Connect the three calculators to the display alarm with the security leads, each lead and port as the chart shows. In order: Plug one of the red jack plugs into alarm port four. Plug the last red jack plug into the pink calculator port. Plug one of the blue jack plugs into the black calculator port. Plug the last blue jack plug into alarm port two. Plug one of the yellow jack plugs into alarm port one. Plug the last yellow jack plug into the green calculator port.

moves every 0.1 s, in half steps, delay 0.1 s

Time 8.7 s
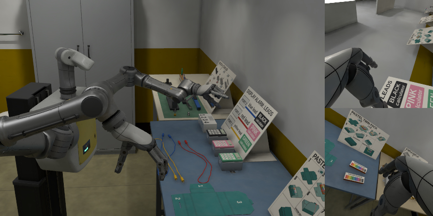C521 R487628462500600500599500485104t509490633i525612635m506613635r489613631e382602443 L579657677583546470484573567073t509510633i517389635m507453580r489457572e452641737

L480512460534544448500e545498483
L478520444543548453500e552496480
L471536440549552462500e557492476
L465548443553554471500e555490475
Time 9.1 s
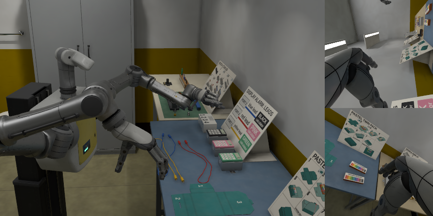C521 R487628462500600500599500485104t509490633i525612635m506613635r489613631e383603443 L575661666583525450535546582073t509510633i517389635m507453580r489457572e462639733

L456552449554556481500e553480474
Re503502499 L447552460551556489500e553474474
L440544472547556496500e545466473
L438538486546556502500e543466472
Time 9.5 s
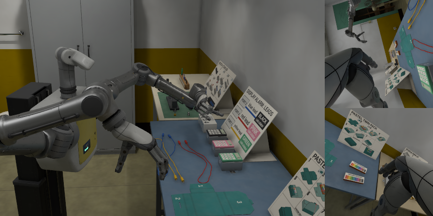C521 R487628462500600500599500485104t509490633i525612635m506613635r489613631e382601443 L566671657566535434566515574073t509510633i517389635m507453580r489457572e469636729

L439532500547552508500e541460471
L442530518548546510500e538460472
L446524535548540513500e529462476
L453518546549534516500e527460475
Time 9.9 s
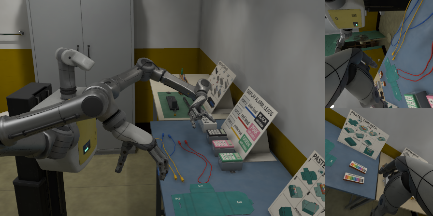C521 R487628462500600500599500485104t509490633i525612635m506613635r489613631e382602443 L552679658540559430587499549073t509510633i517389635m507453580r489457572e475628725

L459512555549530516500e525462475
L463506560544526516500e522462476
L470498561542520516500e519462477
L472492560540516515500e515464479
